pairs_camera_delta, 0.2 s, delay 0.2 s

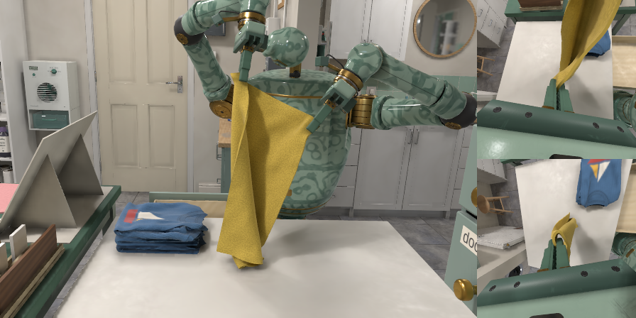R 11 -200 1007, -15 99 -9, -27 4 96, 3. L 177 -76 991, -63 78 2, 2 0 100, 3. Base. Camera 1346, 3 -96 -26

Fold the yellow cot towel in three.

R: position x=+0 y=-2 z=+0 rotation rx=-0.1 ry=+0.1 rz=+0.0 grip=-3 | L: position x=+18 y=-37 z=-20 rotation rx=-3.0 ry=+3.0 rz=-5.8 grip=-3 | base forward=+0 left=+0 turn_left=+0.0
